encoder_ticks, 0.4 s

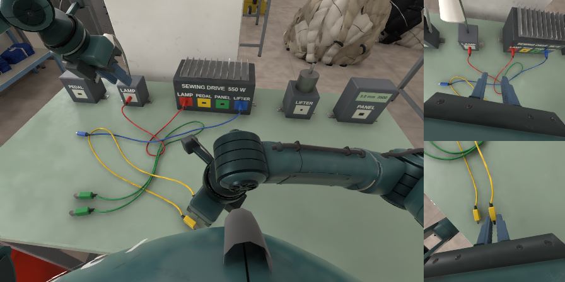R joints 62 15 -80 126 57 -97 40, 295 41 867, 15 23 -96, 89 -45 3, 11. L joints 105 68 -94 113 85 -69 36, 506 277 1015, 48 -16 -86, -21 -98 7, 30. Torso joints 349. Base. Head 7 48. Camera 107 10 1275, 66 8 -74, 12 -99 0
2757,2217,1141,3478,2699,950,2499,11,3238,2816,978,3329,3010,1257,2459,30,349,0,0,2048,2128,2595

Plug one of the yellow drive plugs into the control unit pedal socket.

2891,2277,1185,3486,2751,957,2205,0,3208,2731,999,3226,3208,1330,2295,30,347,0,0,2048,2127,2595
